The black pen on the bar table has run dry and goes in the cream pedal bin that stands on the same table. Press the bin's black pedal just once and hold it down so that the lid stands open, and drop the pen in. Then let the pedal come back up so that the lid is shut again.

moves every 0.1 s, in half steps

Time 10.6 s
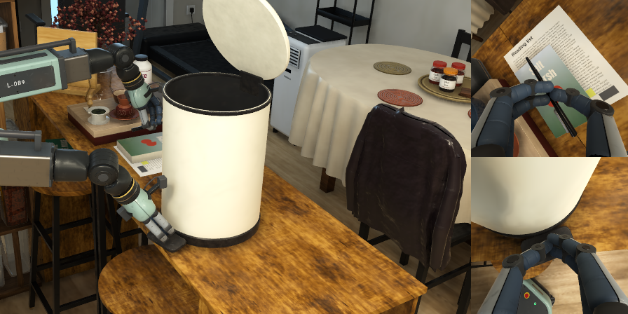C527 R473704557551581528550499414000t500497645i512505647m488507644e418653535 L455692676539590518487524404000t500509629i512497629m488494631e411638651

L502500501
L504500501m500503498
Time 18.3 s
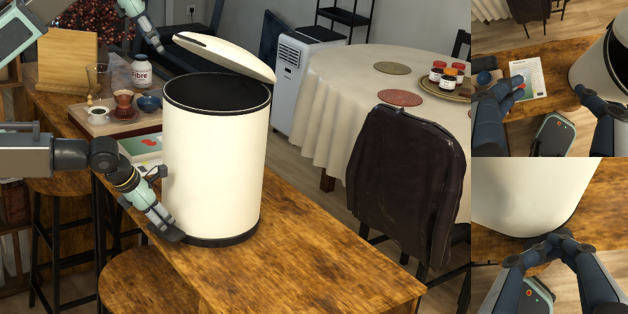C527 R473698558550582529550500414000t500496645i512505647m488508646e418647535 L458617637549586516531500405080t500549645i512452647m488452646e410580622

R500482500
R500474500
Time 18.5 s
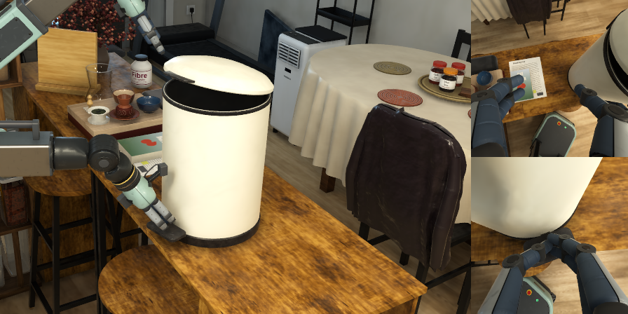C527 R473696558549582529550500414000t500496645i512505647m488508646e418646535 L458617638549586516531500405080t500549645i512452647m488452646e410580622

R500466500
R501464498
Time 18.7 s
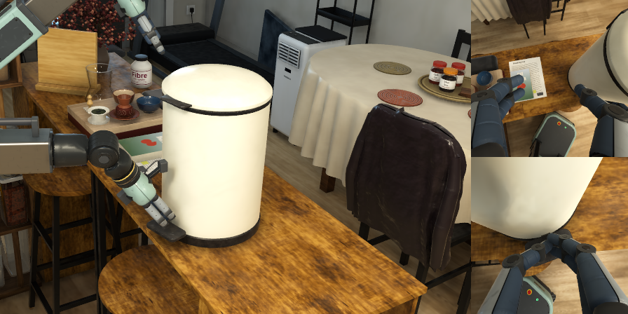C527 R473694558550582529550500414000t500496645i512505647m488508646e418644535 L458617638549586516531500405080t500549645i512452647m488452646e410580622

R501472498
hold
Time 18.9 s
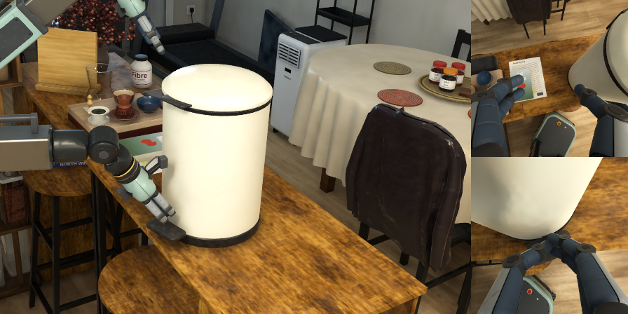C527 R473692558549582529550500414000t500496645i512505647m488508646e418642535 L458617638549586516531500405080t500549645i512452647m488452646e410580622

hold
R500496500
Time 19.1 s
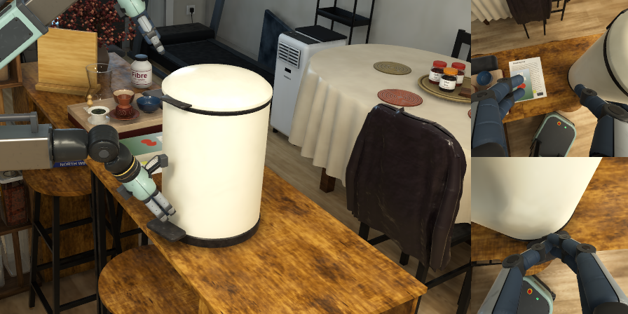C527 R473691558550582529550500414000t500496645i512505647m488508646e418642535 L458617638549586516531500405080t500549645i512452647m488452646e410580622

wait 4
L499498497
hold
hold
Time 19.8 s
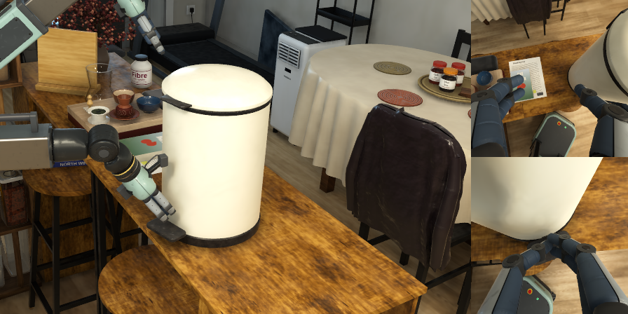C527 R473691558550582529550500414000t500496645i512505647m488508646e418641535 L458617637549586516531500405080t500549645i512452647m488452646e410580622

R488486492t500499500i500499499m500501500
R476472484499500502500t500490501i500508501m500508501
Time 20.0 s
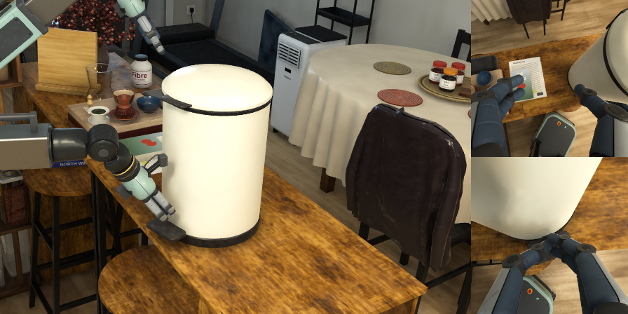C527 R472691558550582529550500414000t500495645i512505646m488508646e418641535 L458617637549586516531500405080t500549645i512452647m488452646e410580622

R456452473499500504500t500482501i500516500m500515501
R442436464498500506500t500479500i500518500m500516500 L498498499
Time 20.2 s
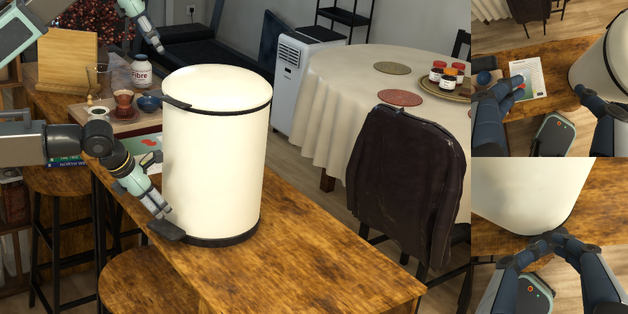C527 R470688556549582529550500414008t500488646i512511647m488514647e416639534 L458617637549586516531500405080t500549645i512452647m488452646e410580622

R433426459498500506500i500515500m500512500
R431424459496500505500i500509500
